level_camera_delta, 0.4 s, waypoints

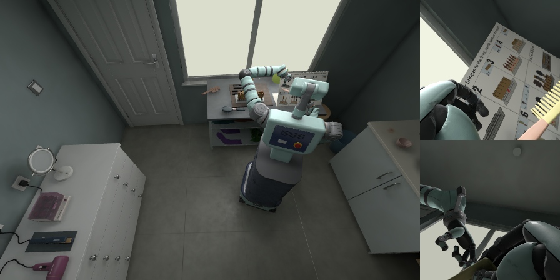R 716 1030 1159, -72 -4 69, -1 -100 -6, 0, tips 13 31 104, 18 44 105, 3 43 106. L 615 971 1232, 18 98 -4, -70 9 -71, 23, tips 14 -14 91, 13 -64 92, 5 -37 62. Base. Camera 1996, -3 82 57, 100 4 0

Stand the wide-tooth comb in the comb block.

R498500500t502511496i499494498m500495497 L380495515511483463501t500500500i500500500m500500499 B500500500
